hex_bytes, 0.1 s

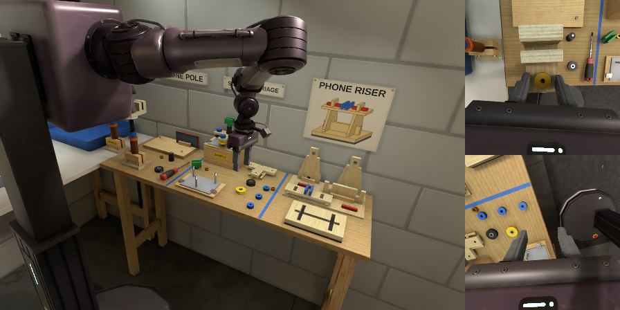R 54 437 820, 0 100 0, -63 0 -78, 50. L -438 370 1170, 16 96 24, 85 -1 -52, 41. Base. Camera 649, 2 44 90, 100 -5 0

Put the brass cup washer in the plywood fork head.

8008008008008008008C78187FB7A9800800800A0F800800800
